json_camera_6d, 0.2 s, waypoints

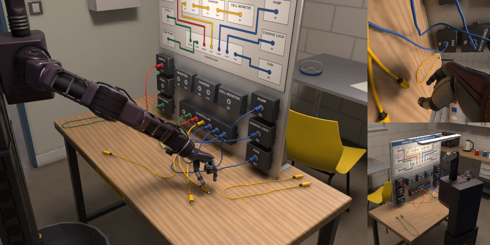R 85 194 1196, 26 95 -18, 91 -18 37, 18, tips 12 18 104, 13 61 105, 5 36 62, -8 34 55, -18 33 50. Base. Camera 1568, 0 -89 -45
{"arm": {"position": [0.085, 0.194, 1.196], "rotation": [-0.318, 0.263, 0.911, 0.911, -0.180, 0.370], "gripper": 0.018, "thumb": [0.012, 0.018, 0.104], "index": [0.013, 0.061, 0.105], "middle": [0.005, 0.036, 0.062], "ring": [-0.008, 0.034, 0.055], "little": [-0.018, 0.033, 0.050]}, "base": [0.000, 0.000, 0.000]}

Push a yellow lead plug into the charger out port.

{"arm": {"position": [0.079, 0.189, 1.200], "rotation": [-0.379, 0.273, 0.884, 0.880, -0.188, 0.436], "gripper": 0.012, "thumb": [0.013, 0.024, 0.103], "index": [0.013, 0.055, 0.104], "middle": [0.005, 0.036, 0.062], "ring": [-0.008, 0.034, 0.055], "little": [-0.018, 0.033, 0.049]}, "base": [0.000, 0.000, 0.000]}
